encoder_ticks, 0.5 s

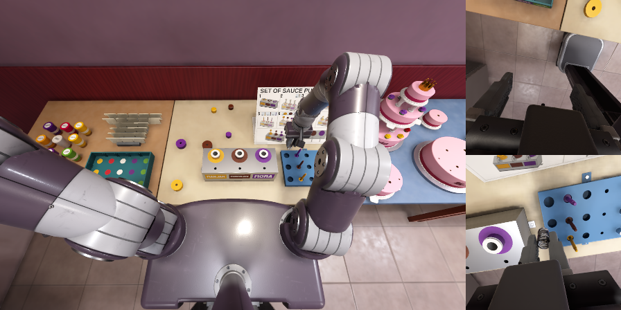R joints 10 32 27 97 -2 25 -9, 437 -257 186, 0 -1 -100, 1 -100 1, 20. L joints 71 -9 28 127 0 34 -70, 140 415 318, 0 0 -100, 1 -100 0, 94. Torso joints 849. Base. Head 0 62. Camera 6 0 886, 47 0 -88, 0 -100 0
2160,2408,2353,3147,2030,2331,1947,20,2853,1948,2367,3494,2050,2432,1247,94,849,0,0,2048,2048,2753

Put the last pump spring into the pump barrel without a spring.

1981,2372,2380,3196,2044,2294,2113,17,2853,1948,2367,3494,2051,2433,1246,94,849,0,0,2048,2048,2753
